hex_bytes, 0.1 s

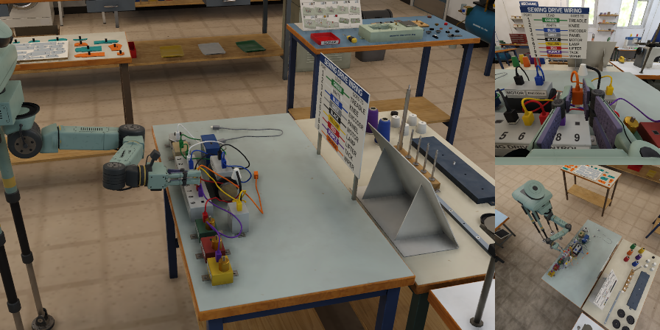R -158 903 1555, 96 13 26, 26 -1 -97, 18. Base. Camera 1060, 1 49 87, 100 -1 0

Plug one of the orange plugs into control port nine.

78E8027FF800800800EE8800800800
